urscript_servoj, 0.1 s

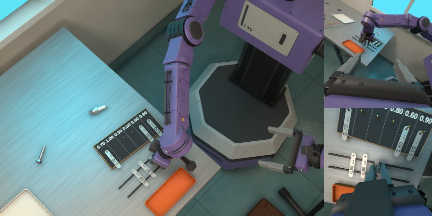R joints 101 -10 50 35 87 100 -97, 645 -53 18, 6 -25 -97, -97 -24 0, 19. L joints 140 80 49 110 137 65 -73, 487 218 225, 23 -88 -42, -94 -31 13, 94. Torso joints 620. Camera 1159 240 1654, -37 -21 -90, -59 81 5
servoj([1.7703, -0.1678, 0.8682, 0.6093, 1.5223, 1.7447, -1.6859]) # right
rq_move(203) # right
servoj([2.4438, 1.3990, 0.8522, 1.9216, 2.3897, 1.1364, -1.2736]) # left
rq_move(0) # left
set_torso([0.620])

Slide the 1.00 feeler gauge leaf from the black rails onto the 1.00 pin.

servoj([1.7689, -0.1694, 0.8676, 0.6058, 1.5222, 1.7456, -1.6877]) # right
rq_move(222) # right
